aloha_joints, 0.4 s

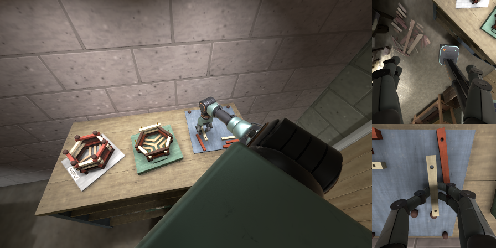R joints 6 40 70 40 -81 -70, 426 -534 931, 0 0 -100, 54 84 0, 9, tips 0 -14 145, 12 12 147, -12 13 146. L joints 6 146 117 -35 74 -75, 380 352 1441, 0 0 -100, 0 -100 0, 126, tips 0 75 145, 12 -74 147, -12 -74 147. Torso joints 925. Base. Head -45 50. Camera 107 -55 1683, 45 -45 -77, -71 -71 0
[0.096, 2.549, 2.036, -0.618, 1.283, -1.307, 1.00, 0.000, 0.075, 0.145, 0.012, -0.074, 0.147, -0.012, -0.074, 0.147, 0.113, 0.704, 1.227, 0.706, -1.417, -1.229, 0.07, 0.000, -0.014, 0.145, 0.012, 0.012, 0.147, -0.012, 0.013, 0.146, 0.925, 0.000, 0.000, 0.000, -0.784, 0.874]

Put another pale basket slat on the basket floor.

[0.094, 2.549, 2.034, -0.618, 1.282, -1.308, 1.00, 0.000, 0.075, 0.145, 0.012, -0.074, 0.147, -0.012, -0.074, 0.147, 0.110, 0.691, 1.535, 0.700, -1.643, -0.883, 0.00, 0.000, 0.012, 0.132, 0.012, -0.008, 0.137, -0.012, -0.006, 0.138, 0.925, 0.000, 0.000, 0.000, -0.782, 0.873]
